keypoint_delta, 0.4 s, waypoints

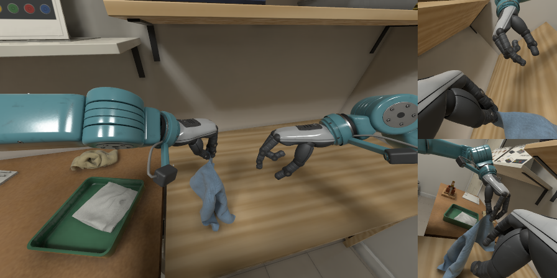R 143 259 217, -39 91 -17, -88 -31 37, 20, tips 16 21 124, 16 68 125, 6 43 75. L 1 252 260, 21 96 21, -69 30 -66, 0, tips 13 -41 125, 21 -51 126, 4 -49 124. Base. Head -12 38. Camera 502, 0 62 79, 100 0 0

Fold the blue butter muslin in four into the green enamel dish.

R533509524463484492477481497t500502500i500502500m500500499 L500499489501498511496497514t505467484i498522489m501509495 B500500500 E499500
